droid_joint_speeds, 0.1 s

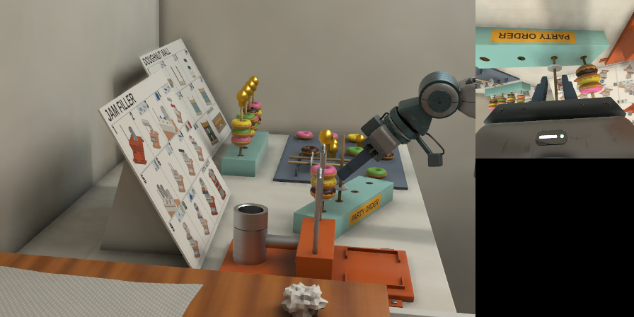R joints -89 86 -93 107 77 48 14, 586 237 101, 62 -31 -72, 48 88 3, 28. Torso joints 520. Base. Camera 923 1522 485, -9 -96 -27, -100 9 2

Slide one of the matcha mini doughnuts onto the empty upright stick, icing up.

[-0.17, -0.35, -0.19, 0.59, 0.50, 0.01, -0.15, 0.74, 0.006, 0.000, 0.000, 0.00]
